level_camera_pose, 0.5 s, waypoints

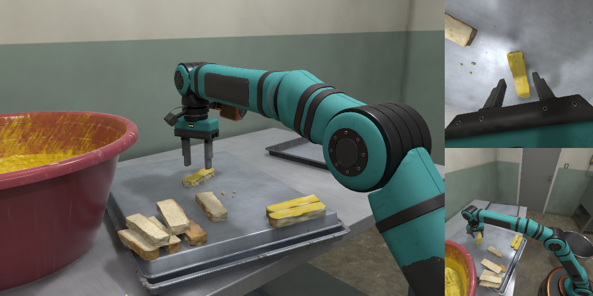R -75 330 1024, 0 100 -1, -87 0 49, 55. Camera 442, -1 27 96, 100 3 0
R481583506500600499413500549055

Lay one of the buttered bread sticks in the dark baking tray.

R483592508500600499413500550055
